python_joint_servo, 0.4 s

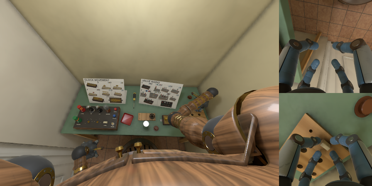R joints 8 21 61 87 -19 -97 33, 407 -687 55, -1 1 -100, -22 -98 -1, 42, tips 0 -31 179, 31 0 179, 0 31 179, -31 0 179. L joints 4 -47 15 129 4 -72 28, 214 390 35, 15 16 -98, -72 -66 -22, 59, tips 0 40 179, 39 0 179, 0 -39 179, -39 0 179. Torso joints 560. Base. Camera 101 -15 991, 53 -10 -84, -19 -98 0
right.servo_j([0.145, 0.373, 1.068, 1.511, -0.330, -1.700, 0.568])
right.gripper.move(0.042)
right.move_thumb(0.000, -0.031, 0.179)
right.move_index(0.031, 0.000, 0.179)
right.move_middle(0.000, 0.031, 0.179)
right.move_ring(-0.031, 0.000, 0.179)
left.servo_j([0.076, -0.812, 0.255, 2.244, 0.068, -1.263, 0.491])
left.gripper.move(0.059)
left.move_thumb(0.000, 0.040, 0.179)
left.move_index(0.039, 0.000, 0.179)
left.move_middle(0.000, -0.039, 0.179)
left.move_ring(-0.039, 0.000, 0.179)
torso.move(0.560)
base.move(0.000, 0.000, 0.000)

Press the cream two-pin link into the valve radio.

right.servo_j([0.142, 0.364, 1.070, 1.489, -0.324, -1.667, 0.578])
right.move_thumb(0.000, -0.031, 0.178)
right.move_index(0.032, 0.000, 0.178)
right.move_middle(0.001, 0.031, 0.178)
left.gripper.move(0.060)
left.move_index(0.040, 0.000, 0.179)
left.move_middle(0.000, -0.040, 0.179)
left.move_ring(-0.040, 0.000, 0.179)
